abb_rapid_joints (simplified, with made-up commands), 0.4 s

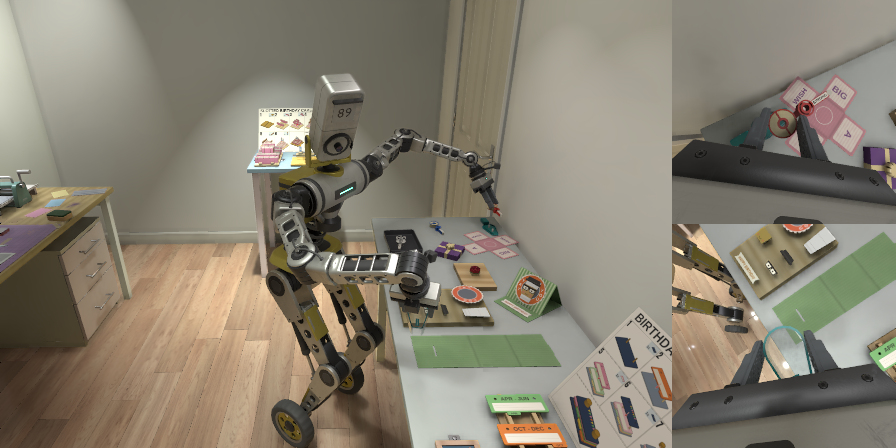R joints 80 40 -56 54 -81 108 -88, 536 -277 983, -14 49 -86, 96 27 0, 54. L joints 38 103 -56 80 -57 44 -32, 403 635 929, 58 -1 -81, -1 -100 1, 37. Torso joints 366. Base. Camera 943 -1134 1657, -55 72 -43, 79 61 -1
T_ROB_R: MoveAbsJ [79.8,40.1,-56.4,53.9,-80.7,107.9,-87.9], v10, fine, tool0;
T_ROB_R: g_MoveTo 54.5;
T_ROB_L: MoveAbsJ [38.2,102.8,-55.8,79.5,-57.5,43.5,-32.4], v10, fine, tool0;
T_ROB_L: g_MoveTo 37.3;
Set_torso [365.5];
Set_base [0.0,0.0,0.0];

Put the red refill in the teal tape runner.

T_ROB_R: g_MoveTo 48.6;
T_ROB_L: MoveAbsJ [39.0,96.1,-64.9,68.2,-46.0,40.6,-50.3], v200, fine, tool0;
T_ROB_L: g_MoveTo 34.3;
